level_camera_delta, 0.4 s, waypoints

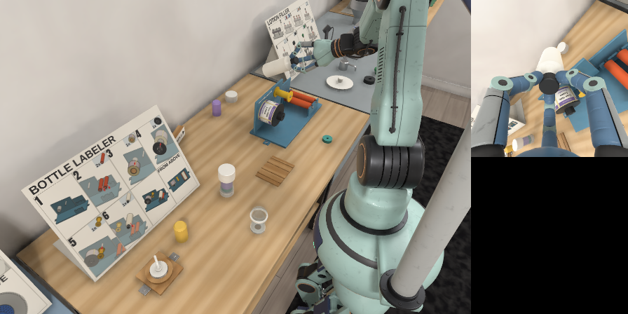R 219 575 1111, -74 51 44, 50 85 -14, 22, tips 0 -19 146, 16 9 146, -17 10 146. Base. Camera 844, 1 69 73, 100 -1 0

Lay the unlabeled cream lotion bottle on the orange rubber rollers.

R583570550512510534485t500524486i471483479m530482477 B500500500
